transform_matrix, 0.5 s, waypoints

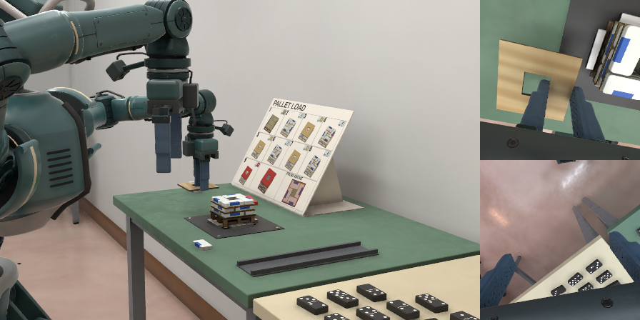R 353 -221 272, 0 0 -100, 0 100 0, 110. L 334 429 86, 0 0 -100, 48 -88 0, 26. Base. Camera 508 -1239 456, -5 98 -18, 100 5 0
right matrix: -1.000 0.000 0.000 0.353 0.000 1.000 0.000 -0.221 0.000 0.000 -1.000 0.272; gripper: 0.110
left matrix: 0.876 0.482 -0.002 0.334 0.482 -0.876 0.003 0.429 0.000 -0.004 -1.000 0.086; gripper: 0.026
base: 0.000 0.000 0.000

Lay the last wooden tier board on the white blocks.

left matrix: 0.871 0.492 -0.002 0.420 0.492 -0.870 0.003 0.352 0.000 -0.004 -1.000 0.094; gripper: 0.017
